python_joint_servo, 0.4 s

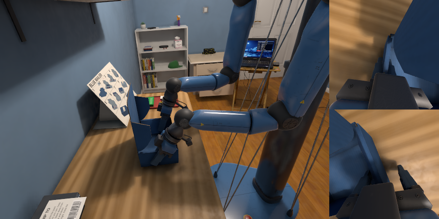R joints -15 0 99 -6 -81 29, 493 -128 34, 32 -2 -95, -23 -97 -6, 76. L joints -16 1 91 -9 -60 16, 554 109 29, 56 -2 -83, -4 -100 0, 13. Torso joints 694. Base. Camera 550 636 565, -9 -86 -50, -99 14 -7
right.servo_j([-0.259, -0.004, 1.725, -0.098, -1.413, 0.507])
right.gripper.move(0.076)
left.servo_j([-0.282, 0.022, 1.594, -0.154, -1.040, 0.276])
left.gripper.move(0.013)
torso.move(0.694)
base.move(0.000, 0.000, 0.000)

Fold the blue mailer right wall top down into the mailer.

right.servo_j([-0.291, -0.057, 1.688, -0.221, -1.059, 0.392])
right.gripper.move(0.014)
left.servo_j([-0.281, 0.017, 1.590, -0.155, -1.017, 0.273])
left.gripper.move(0.000)
